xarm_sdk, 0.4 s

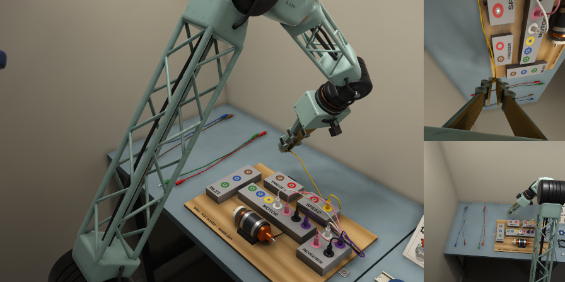R 190 -724 150, 55 4 -84, 22 96 19, 11. Camera -551 133 897, 67 -51 -55, -62 -78 -4
arm.set_servo_cartesian([189.5, -723.8, 149.6, 167.2, 30.9, 160.3])
arm.set_gripper_position(55)

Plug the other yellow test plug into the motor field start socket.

arm.set_servo_cartesian([192.2, -662.0, 187.1, 171.8, 2.5, 166.5])
arm.set_gripper_position(0)
